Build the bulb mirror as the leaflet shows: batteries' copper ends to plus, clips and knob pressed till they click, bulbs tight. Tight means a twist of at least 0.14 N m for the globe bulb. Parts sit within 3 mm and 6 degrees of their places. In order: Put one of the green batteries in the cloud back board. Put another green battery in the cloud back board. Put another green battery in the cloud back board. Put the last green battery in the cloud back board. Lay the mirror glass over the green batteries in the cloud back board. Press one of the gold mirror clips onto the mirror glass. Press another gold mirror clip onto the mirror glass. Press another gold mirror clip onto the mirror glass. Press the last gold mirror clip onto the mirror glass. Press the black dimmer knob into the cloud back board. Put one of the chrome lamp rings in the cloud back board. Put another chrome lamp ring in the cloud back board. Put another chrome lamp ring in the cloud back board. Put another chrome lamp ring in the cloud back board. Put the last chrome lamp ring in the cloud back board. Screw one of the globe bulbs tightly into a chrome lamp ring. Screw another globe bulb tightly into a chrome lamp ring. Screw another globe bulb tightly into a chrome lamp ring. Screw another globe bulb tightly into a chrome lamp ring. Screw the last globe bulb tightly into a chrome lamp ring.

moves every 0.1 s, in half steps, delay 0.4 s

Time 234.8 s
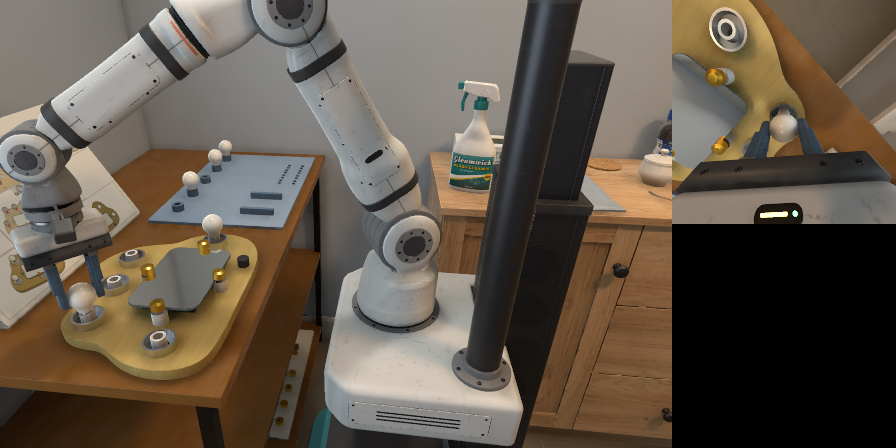C528 R403606389500600500419500442038e484505412

R499500498501628497500
R499500498498628496500
R497500499499628498500
R497500499497628499500
R497500499497630499500
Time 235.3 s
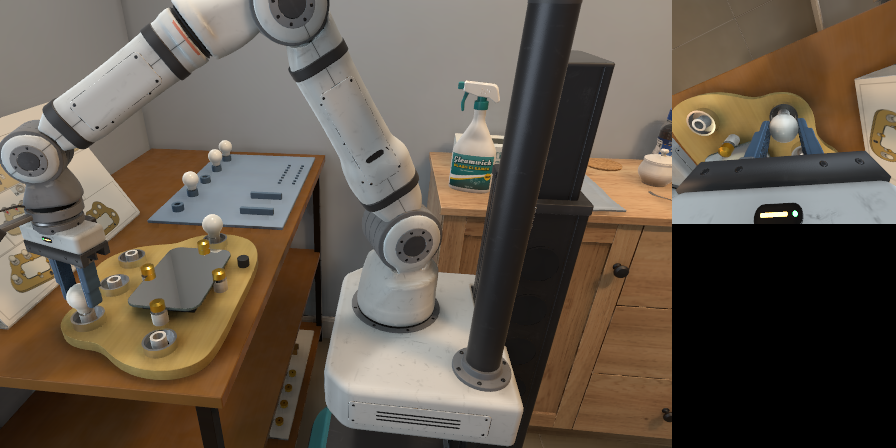C528 R403606389499600500412499548038e484505411

R498500501497630499500
R498500501497628499500
R498500501497628499500
R498500501500628500500
R498500501500628500500
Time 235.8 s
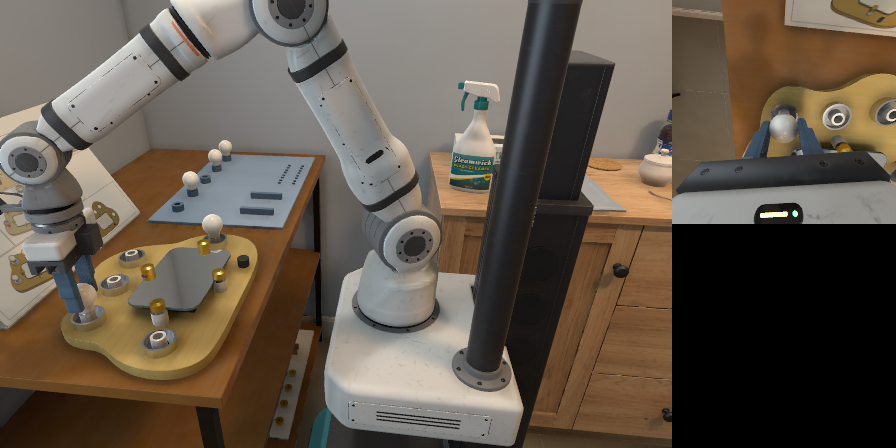C528 R403606389500600501505499600038e484505411

R499500503500628500500
R499500503500628500500
R499500503502628499500
R499500503502628499500
R499500503501628497500
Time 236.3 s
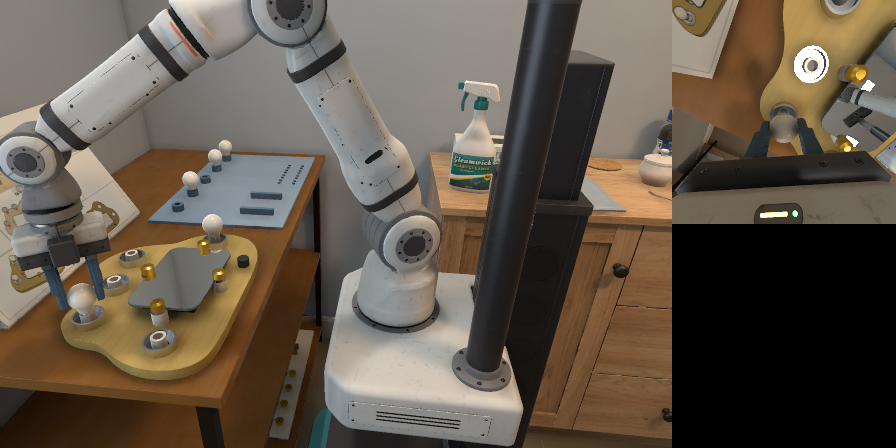C528 R403607389500600500592500539038e483505411

R501500502499620498500
R501500502499578498500
R501500502499532498500
hold
hold
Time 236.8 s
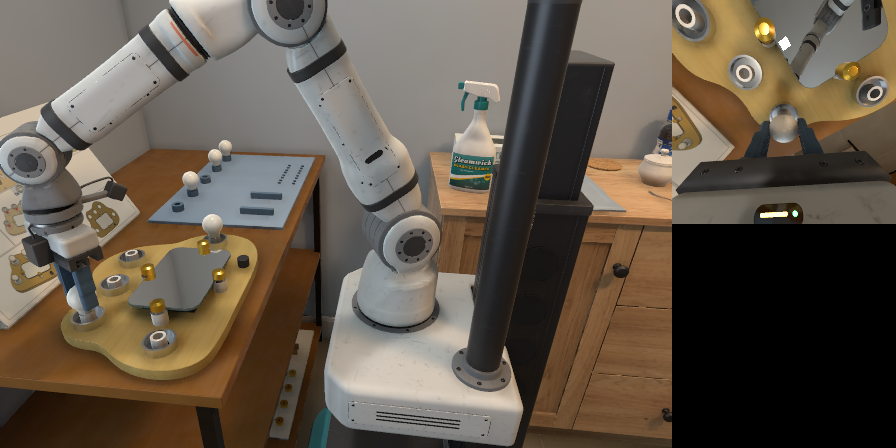C528 R403607389500600500575500434038e483505411

R501500502500452500510
R501500502500404500508
R501500502500378500500
R501500502500376500500
R500500500500378500500
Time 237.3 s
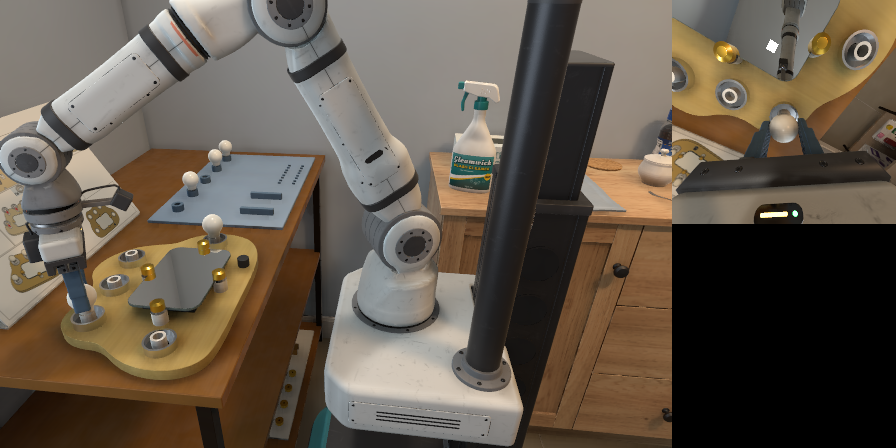C528 R403607389499600500548500412038e484505411

R500500500500378500500
R500500500500378500500
R502498499498378501500
R500498500498378501500
R500500500500378500500
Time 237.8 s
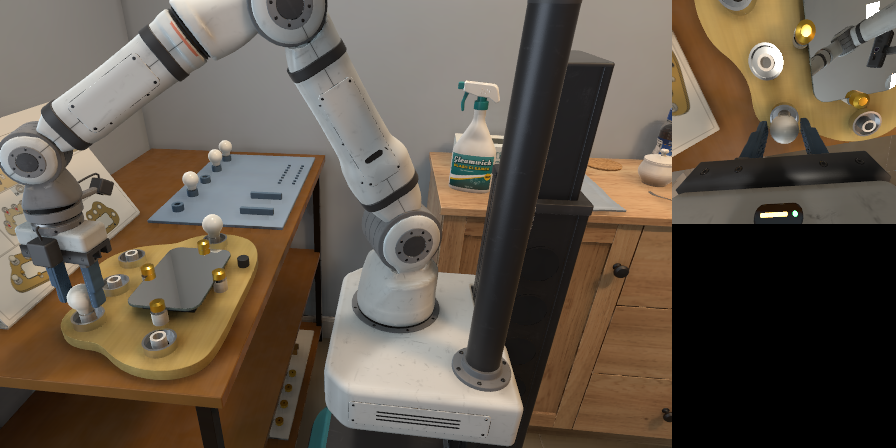C528 R403607389500600500599500488046e483505411

R500500500501378502500
R500500500501378502500
R500498500498378501500
R500500500500378500500
R500500500500378500500
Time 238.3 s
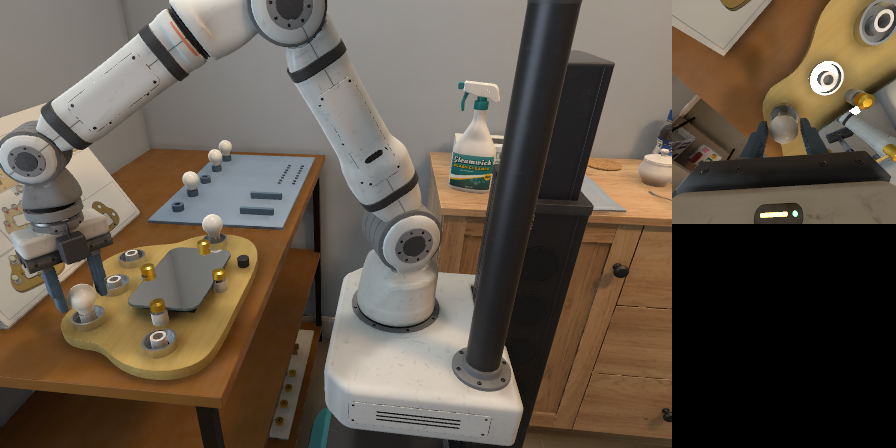C528 R403607389500600500559500581046e483505411

R502500499500378500500
R500500500498378501500
R500500500498394501484
R501500502501476502500
R500500500502566499500
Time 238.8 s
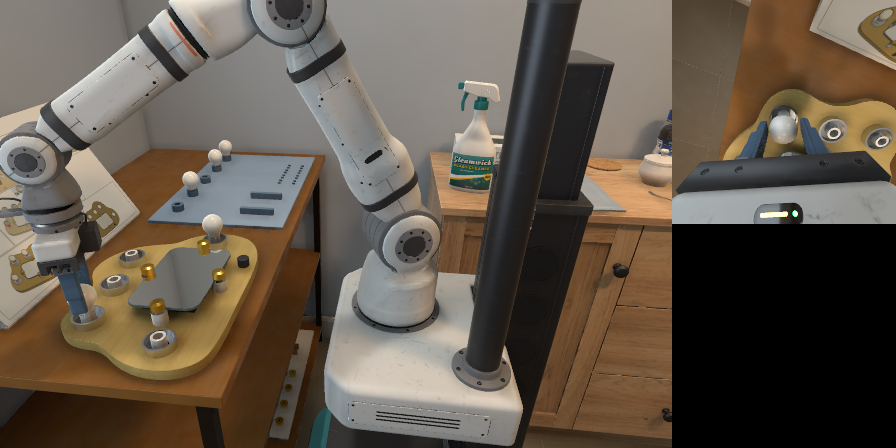C528 R403607389500600500457500590046e483505411

R500500500502618499500
R500500500500628500500
R500500500500628500500
R500500500500628500500
R500500500499628498500
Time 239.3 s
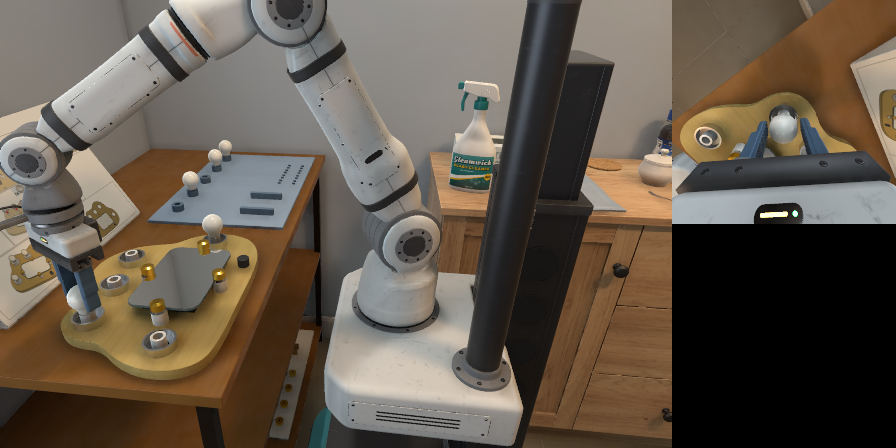C528 R403607389500600500424500565046e483505411

R500500500499628498500
R500500500499628498500
R500500500502624499500
R500500500502600499500
R500500500500574500500
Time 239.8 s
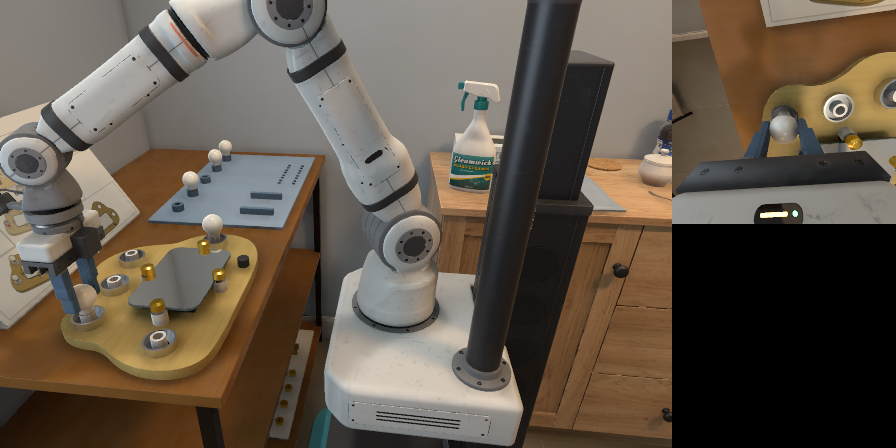C528 R403607389500600500525500597038e483505411

R500500500499560498500
R500500500499558498500
R500500500501558497500
R500500500501556497500
R500500500501556497500
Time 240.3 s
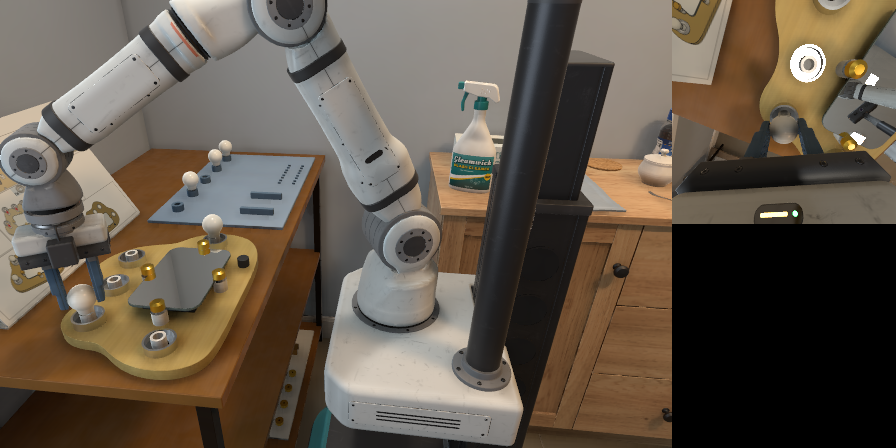C528 R403607389499600500593501537038e483505411

R500500500501556497500
R500500500499556498500
R500500500499556498500
R500500500499558498500
R500500500499558498500
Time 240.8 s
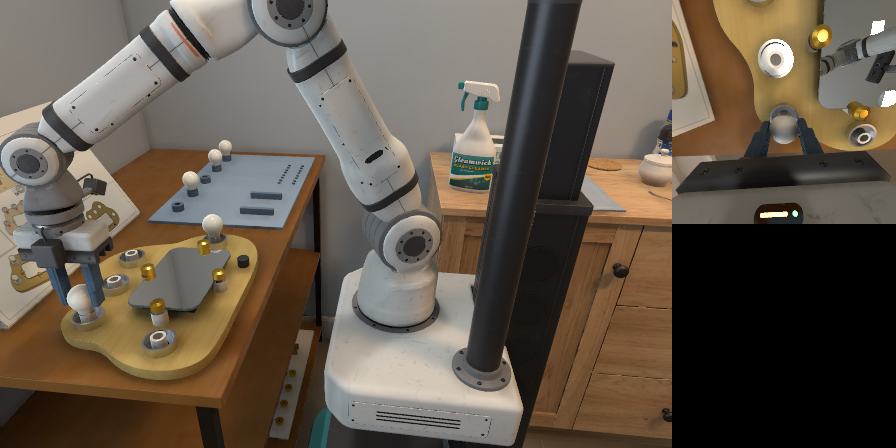C528 R403607389499600500599501488038e484505411

R500500500499556498500
R500500500499556498500
R500500500499556498500
R500500500499554498500
R500500500499534498500
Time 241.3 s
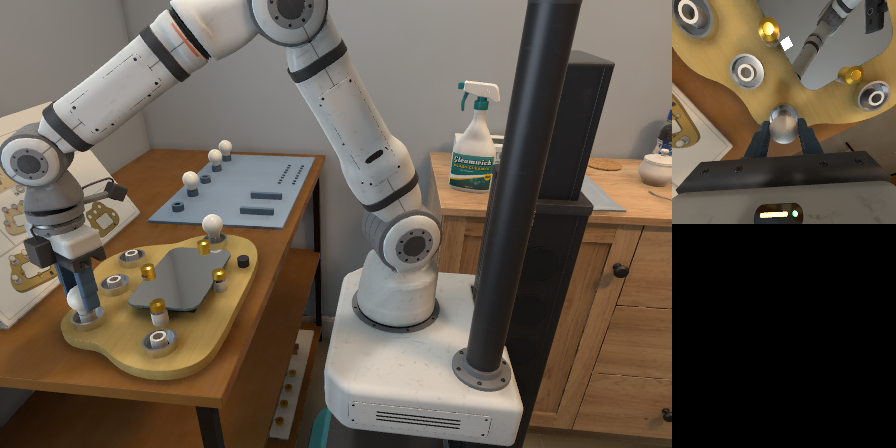C528 R403607389499600500581501442038e484505411

R500500500499514498500
R500500500500500500500
hold
hold
hold
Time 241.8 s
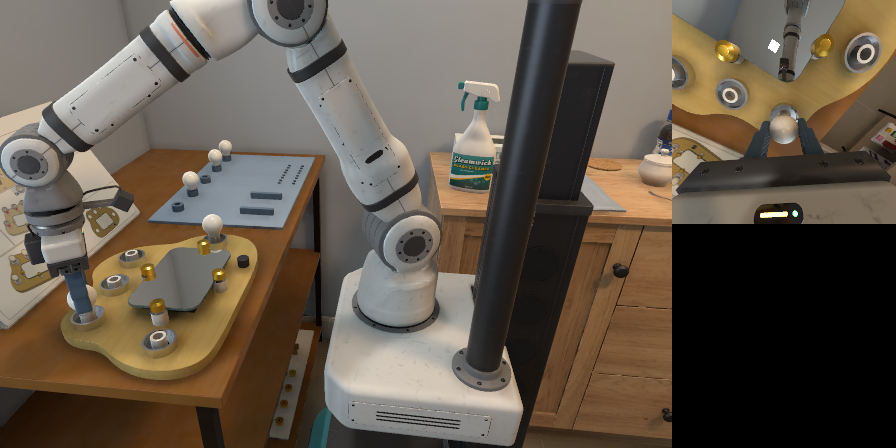C528 R403607389499600501549501413038e484505411

hold
R500500500500516500500
R499500503498522501500
R499500503498516501500
hold
R499500503499502498500
hold
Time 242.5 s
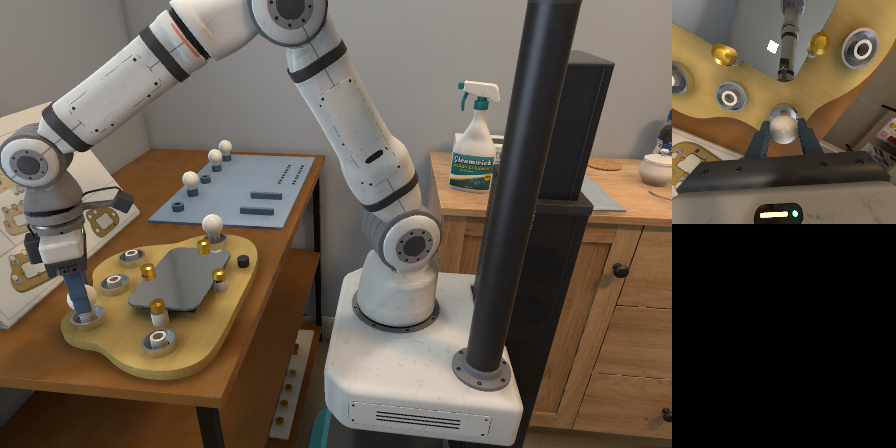C528 R403607389499600501543501410038e484505411

hold
hold
R500500500500500500500
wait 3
R500500500500500500512
hold
R499498503500502500500
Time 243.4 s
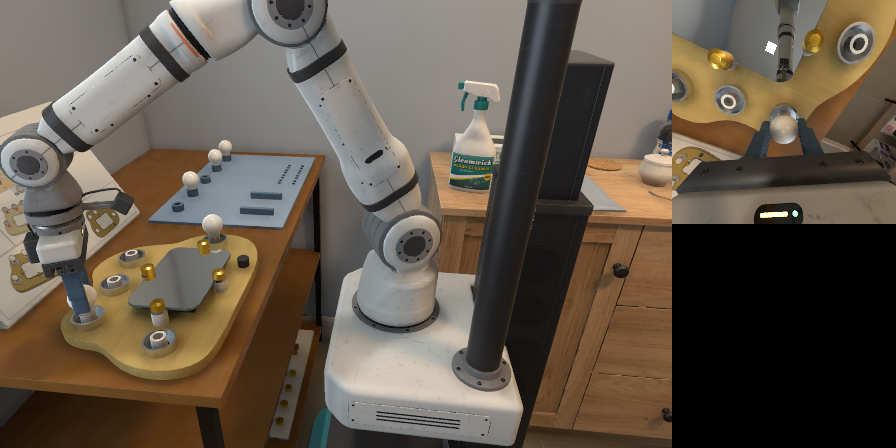C528 R403607389499600501540501408038e484505411

hold
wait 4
R502500499498462501494
R502502499498422501500
R502500499500402500500
R500500500500406500486
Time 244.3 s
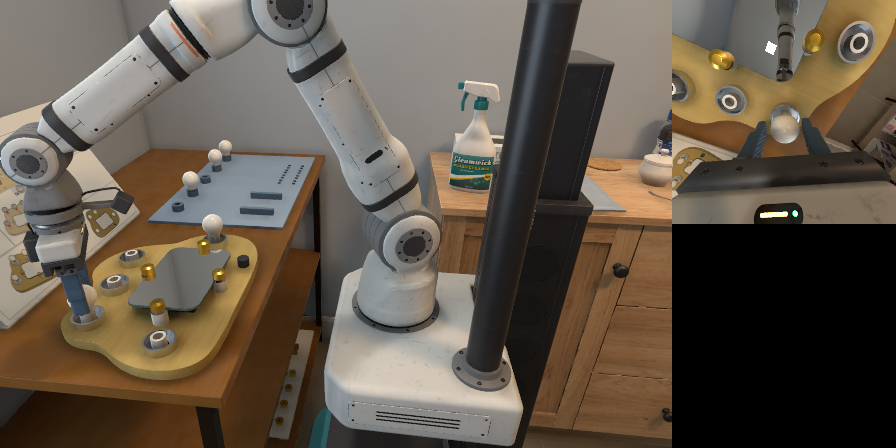C528 R403607390499600501539501408050e484505411

R500500500500438500500
R500500500
hold
R500500500500502500500
R500500500500516500490
